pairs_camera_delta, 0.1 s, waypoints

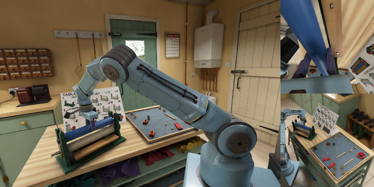R -270 172 694, 5 98 21, -72 -11 69, 41. Base. Camera 1291, -6 -98 -21

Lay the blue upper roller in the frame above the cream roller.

position x=+0 y=+9 z=+2 rotation rx=-0.1 ry=-0.5 rz=-0.1 grip=-40 | base forward=+0 left=+0 turn_left=+0.0
